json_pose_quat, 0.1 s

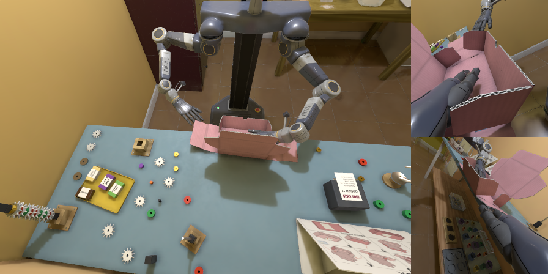R 397 -306 737, 21 25 -95, 55 77 33, 29, tips 56 104 75, 27 144 97, 5 153 103, -18 145 98, -40 125 83. L 519 77 741, -20 -14 -97, -10 99 -13, 30, tips 55 -104 74, 27 -144 97, 4 -154 102, -18 -145 97, -40 -122 85. Base. Camera 1014 -101 1641, -48 -10 -87, -11 99 -6
{"right": {"position": [0.397, -0.306, 0.737], "rotation": [0.062, 0.306, 0.938, 0.153], "gripper": 0.029, "thumb": [0.056, 0.104, 0.075], "index": [0.027, 0.144, 0.097], "middle": [0.005, 0.153, 0.103], "ring": [-0.018, 0.145, 0.098], "little": [-0.040, 0.125, 0.083]}, "left": {"position": [0.519, 0.077, 0.741], "rotation": [0.102, 0.041, -0.992, 0.068], "gripper": 0.030, "thumb": [0.055, -0.104, 0.074], "index": [0.027, -0.144, 0.097], "middle": [0.004, -0.154, 0.102], "ring": [-0.018, -0.145, 0.097], "little": [-0.040, -0.122, 0.085]}, "base": [0.000, 0.000, 0.000]}

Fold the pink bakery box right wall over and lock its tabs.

{"right": {"position": [0.412, -0.298, 0.769], "rotation": [0.046, 0.266, 0.948, 0.167], "gripper": 0.030, "middle": [0.004, 0.154, 0.102], "ring": [-0.017, 0.145, 0.097], "little": [-0.041, 0.125, 0.082]}, "left": {"position": [0.518, 0.078, 0.736], "rotation": [0.109, 0.042, -0.992, 0.053], "gripper": 0.028, "index": [0.027, -0.143, 0.096], "middle": [0.004, -0.153, 0.103], "ring": [-0.019, -0.138, 0.104]}}
